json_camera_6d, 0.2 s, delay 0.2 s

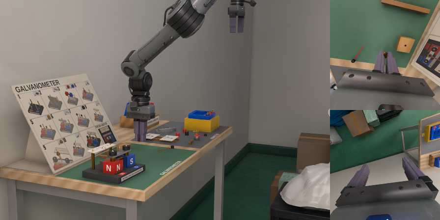R 362 -402 2348, -1 98 18, -50 15 -85, 94. L -90 101 1711, -1 98 18, -92 -8 39, 11. Base. Camera 452, 1 -98 -18
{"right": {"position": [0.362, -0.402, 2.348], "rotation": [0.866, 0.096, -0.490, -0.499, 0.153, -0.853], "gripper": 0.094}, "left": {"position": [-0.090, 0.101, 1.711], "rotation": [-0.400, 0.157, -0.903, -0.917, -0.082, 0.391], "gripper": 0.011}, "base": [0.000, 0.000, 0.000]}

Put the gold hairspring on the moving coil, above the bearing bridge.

{"right": {"position": [0.362, -0.402, 2.348], "rotation": [0.866, 0.096, -0.490, -0.499, 0.153, -0.853], "gripper": 0.094}, "left": {"position": [-0.104, 0.086, 1.622], "rotation": [-0.421, 0.158, -0.893, -0.907, -0.080, 0.414], "gripper": 0.000}, "base": [0.000, 0.000, 0.000]}
